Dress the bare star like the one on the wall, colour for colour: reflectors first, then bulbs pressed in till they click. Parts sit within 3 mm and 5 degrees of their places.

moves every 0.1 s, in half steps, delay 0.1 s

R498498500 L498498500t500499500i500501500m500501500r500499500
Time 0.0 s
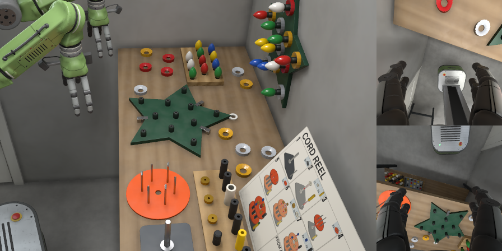C541 R434706507500600500459500591126t518426647i518574647m482574647r482426647e373671467 L433723605500600500541500409126t518574647i518426647m482426647r482574647e366676571

R498498500500500498500t500506500i500494500m500494500r500506500 L496496499500512500500t500494500i500506500m500506500r500494500
R500500500503500497500t500512500i500489500m500489500r500511500 L495492503500532500500t500488500i500512500m500512500r500488500
R500500500503500495500t500511500i500489500m500489500r500511500 L492490506500554500500t500489500i500512500m500512500r500488500
R500500500504500493500t500509499i500489499m500489499r500511499 L490486508500570500500t500491500i500511500m500511500r500489500
R498500500502500492500t500506500i500489500m500489500r500511500 L488484507500578500500t500494500i500511500m500511500r500489500
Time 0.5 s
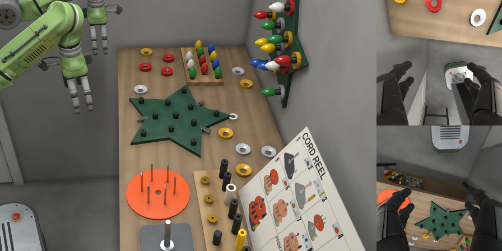C541 R434706507503600502459500591109t518438647i518562647m482562647r482438647e373673467 L432722606500600500515500401108t518562647i518438647m482438647r482562647e365676571

R500500500501500494500t500505500i500489500m500489500r500511500 L488484509500582500500t500495500i500511500m500511500r500489500
R500500502504500493500t500506500i500488500m500488500r500512500 L488486509500582500500t500495500i500511500m500511500r500489500
R501500502504500491500t500507500i500489500m500489500r500511500e498512500 L489486510500582500500t500493500i500511500m500511500r500489500e502508509
R501502502505500489500t500508500i500496500m500496500r500504500e496504499 L489484510500582500500t500492500i500504500m500504500r500496500e503502507
R501500502505500489500t500508500i500496500m500496500r500504500 L489484510501580502500t500491500i500504500m500504500r500496500e501488504
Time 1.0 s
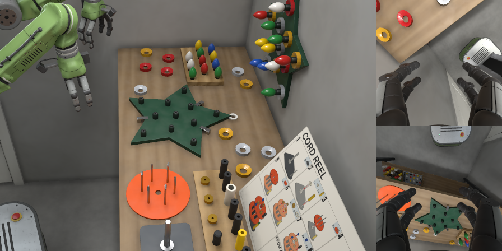C541 R435706508510599504459500591082t518448647i518546647m482546647r482454647e371677466 L430718608500600500446500416083t518553647i518454647m482454647r482546647e365677573

R500500502507500489500t500508500 L490482508505580505500t500492500i500502500m500502500r500498500e500480498
R500502502507500489500t500510500i500478497m500478497r500522497e495528497 L488486506511580507500t500490499i500522497m500522497r500478497e496484493
R501502502505500489500t500499500i500499500m500499500r500501500 L488486506513580505500t500502500i500502500m500502500r500498500
R502500500504500491500t500501500i500499500m500499500r500501500 L488484506513580505500t500499500i500501500m500501500r500499500
R502500500504500491500t500499500i500510501m500510501r500490501 L488484507516580504500t500501500i500490501m500490501r500510501
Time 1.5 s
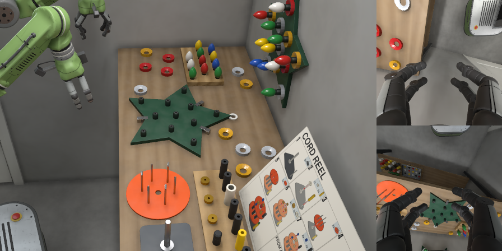C541 R436707509519598509459500591063t518457647i518536646m482536646r482464646e368681464 L427714611498600508404501472063t518544647i518465646m482465646r482535646e364675572

R501500502504500491500i500505500m500505500r500495500 L488486507516580502500
R501500502504500491500 L486486507515580499500
R501500502504500491500 L486484507515580497500
R500500502504500491500 L486486509513580495500
R500500502 L486486509512580493500
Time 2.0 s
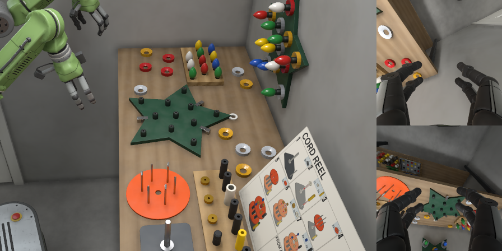C541 R437707510527596512459500591070t518457647i518543647m482543647r482457647e366685463 L425711613509598520409500542070t518543647i518457647m482457647r482543647e359683569

R500500500501500496500 L486486509512580491500
R500500500501500496500 L486486509511576490500
R498500500503500497500 L488490506508564492500
R498500500503500497500 L493492504506546493500
L495494503503526497500
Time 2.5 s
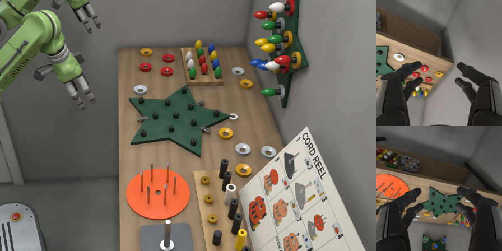C541 R437707510530594514459500591070t518457647i518543647m482543647r482457647e365687462 L423708616529594516452500588070t518543647i518457647m482457647r482543647e351689569

R500500500500500498500 L498496500500510498500
hold
L499500498500500500500
hold
hold
R497498497
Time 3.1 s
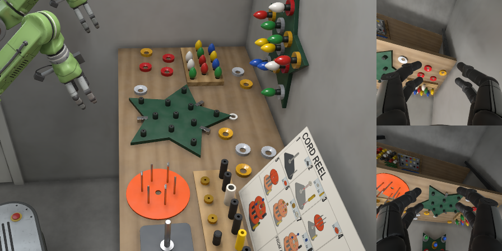C541 R437707510531594514459500591070t518457647i518543647m482543647r482457647e364688462 L423707616531594514459500591070t518543647i518457647m482457647r482543647e350690570

R497498495 L497496497
hold
R497498497 L497498497
hold
hold
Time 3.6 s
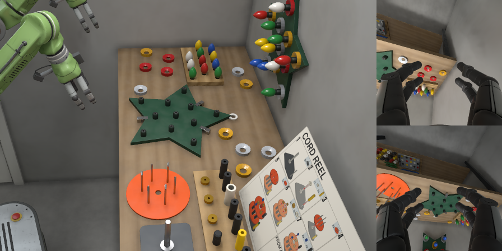C541 R437707510531594514459500591070t518457647i518543647m482543647r482457647e364688462 L422707616531594514459500591070t518543647i518457647m482457647r482543647e350690570

hold
B505500498
B512499494
B521498489
B529498484
B537498481
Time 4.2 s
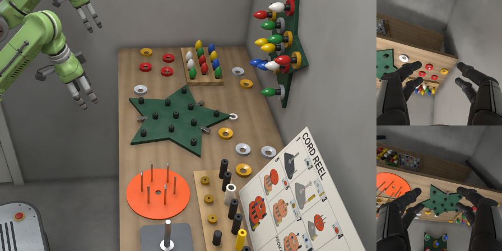C541 R440707509532594514460500592070t518457647i518543647m482543647r482457647e368688462 L427707615532594514460500592070t518543647i518457647m482457647r482543647e355690571

B543497478
R504502501 B548496475
B553495472
B556495471
B558495470
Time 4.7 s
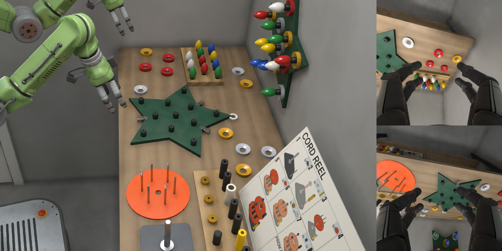C541 R461707508532594511467500594070t518457647i518543647m482543647r482457647e386688466 L455707614532594511467500594070t518543647i518457647m482457647r482543647e382690575

B558495469
B558494469
B556495471
B553496473
B549496475
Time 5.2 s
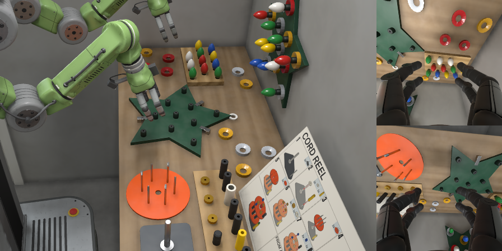C541 R490707501533594508477500597070t518457647i518543647m482543647r482457647e411688468 L496707608533594508477500597070t518543647i518457647m482457647r482543647e419690577

B543496477
B537497480
B530498484
B522499489
B513499493
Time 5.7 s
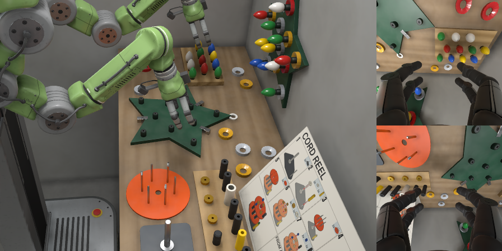C541 R512707494534594505485500599070t518457647i518543647m482543647r482457647e429688467 L527707600534594505485500599070t518543647i518457647m482457647r482543647e445690575

hold
hold
hold
hold
hold
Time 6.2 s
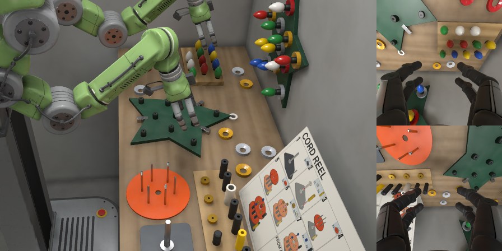C541 R515707492534594505487500599070t518457647i518543647m482543647r482457647e431688467 L532707598534594504487500599070t518543647i518457647m482457647r482543647e449690575

hold
hold
hold
hold
hold
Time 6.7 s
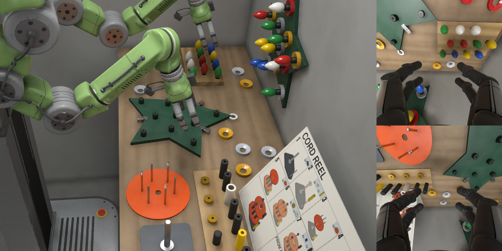C541 R516707493534594504487500599070t518457647i518543647m482543647r482457647e432688467 L533707598534594504487500599070t518543647i518457647m482457647r482543647e450690575

R498504500 L498504500
R500520500e502518500 L500518500e502518500
R500538498e502536500 L500536498e500536500
R499548498e500548500 L498548500e500546500
R498546500e500546500 L498548500e500546500
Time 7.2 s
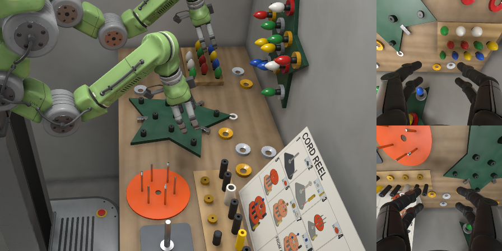C541 R516712492534594504487500599070t518457647i518543647m482543647r482457647e432691467 L532711598534594504487500599070t518543647i518457647m482457647r482543647e449694575

R496538499e502542500 L496538499e502542500
R496524499e504530501 L496522499e504530501
hold
hold
hold
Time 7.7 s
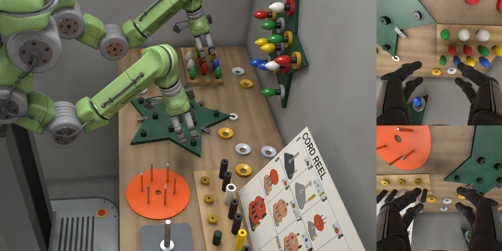C541 R516720492534594505487500599070t518457647i518543647m482543647r482457647e432700467 L532720598534594504487500599070t518543647i518457647m482457647r482543647e449702575

R498500500
hold
R511500496500502500500
R534502494500506500500
R560508491500512500500
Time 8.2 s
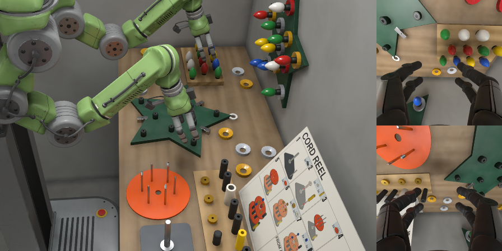C541 R517720492534594504487500599070t518457647i518543647m482543647r482457647e433700468 L532720598534594504487500599070t518543647i518457647m482457647r482543647e449702575

R583514488500516500500
R596522485500516500500
R598524484500518498500
R596526483500518498500
R596528485500518498500
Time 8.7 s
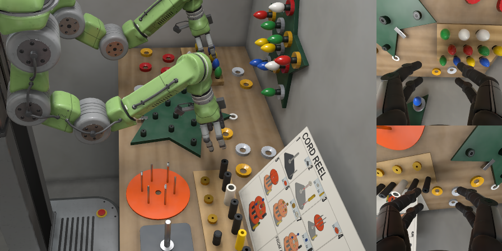C541 R540725489533594499502500600070t518457647i518543647m482543647r482457647e450700472 L533720598534594504487500599070t518543647i518457647m482457647r482543647e449702575

R593536487500518498500
R588546485500516498500
R575558487501514496500
R554568490501512496500
R530566495
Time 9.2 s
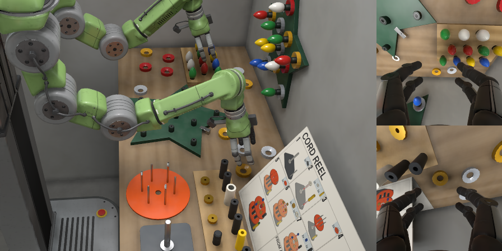C541 R562737486533594495516500599070t518457647i518543647m482543647r482457647e467697474 L532720598534594504487500599070t518543647i518457647m482457647r482543647e449702575

R511552498
R500530500
R496514499
hold
hold
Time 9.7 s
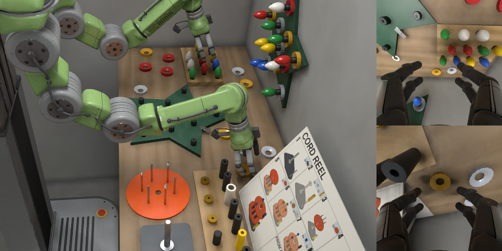C541 R565746485534594494518500598070t518457647i518543647m482543647r482457647e469699474 L532720598534594504487500599070t518543647i518457647m482457647r482543647e449702575

hold
R500522502t500506500i500494500m500494500r500506500
R499540504t500511500i500489500m500489500r500511500
R497542503t500512500i500488500m500488500r500512500
R498526501t500512500i500488500m500488500r500512500
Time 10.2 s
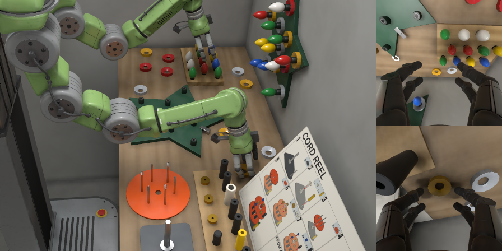C541 R565751486534594494518500598060t518462647i518538647m482538647r482462647e469700474 L532720598534594504487500599070t518543647i518457647m482457647r482543647e449702575

R498514500t500503500i500497500m500497500r500503500
Rt500506498i500491498m500491498r500509498
Rt500510497i500485496m500487496r500513496
Rt500512497i500482496m500485496r500515496
Rt500513497i500482496m500488497r500512497
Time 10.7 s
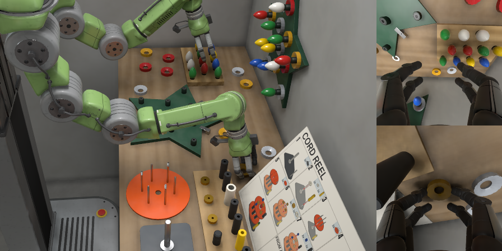C541 R565754486534594494518500598043t518471646i518530646m482521644r482479644e469701474 L532720598534594504487500599070t518543647i518457647m482457647r482543647e449702575

R496498499t500514497i500481496
R496474501
R491444502
R479414512500498500500t500512497i500482496m500501501r500499501
R458406523500496500500t500510497i500484496m500503501r500497501
